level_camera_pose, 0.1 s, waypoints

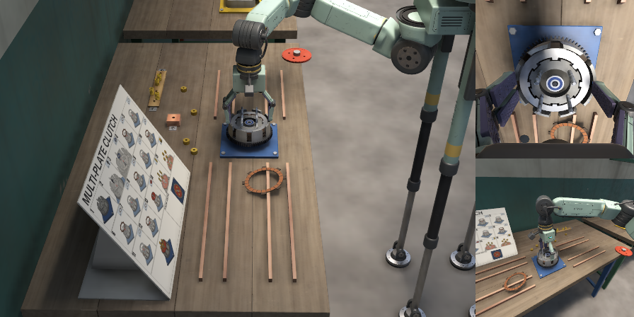R 21 970 1474, 0 100 0, 100 0 -2, 101. Base. Camera 1052, -1 60 80, 100 1 0
R505743618500600500600500498101 B500500500

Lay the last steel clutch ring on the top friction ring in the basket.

R505743618500600501600500497105
